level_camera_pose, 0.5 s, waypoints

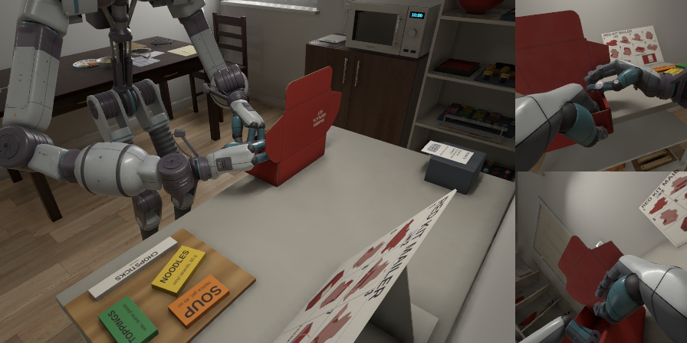R 10 462 846, 66 11 74, 74 -28 -61, 10, tips 21 43 153, 30 73 154, 6 73 154. L -51 534 910, -13 90 -41, -76 17 62, 0, tips 22 -50 153, 30 -67 155, 5 -68 154. Base. Camera 565, -1 54 84, 100 2 0
R503615462566511574574472439010t500500500i500500500m500500500 L487634477487590459424517562000t500500500i500500500m500500500 B500500500

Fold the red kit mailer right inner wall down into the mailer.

R502620461570511571571472435011 Lt501481493i499514494m501508496
